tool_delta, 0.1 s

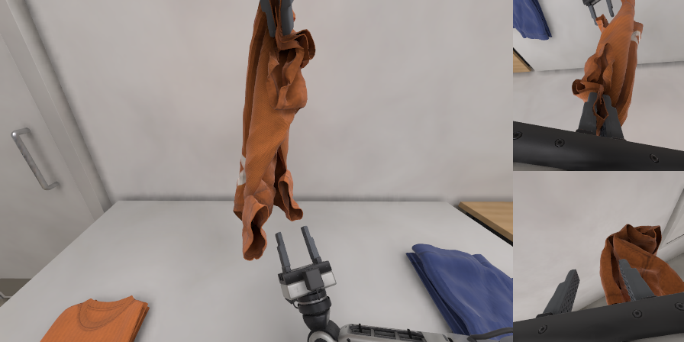R 87 346 340, -24 -60 77, -95 0 -30, 59. L 31 -60 305, 26 85 46, -90 4 43, 7. Base. Head 0 27. Camera 1370, 0 45 89, 100 0 0

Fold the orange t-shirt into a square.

R499509511504495497500 L500500500500500500498 B500500500
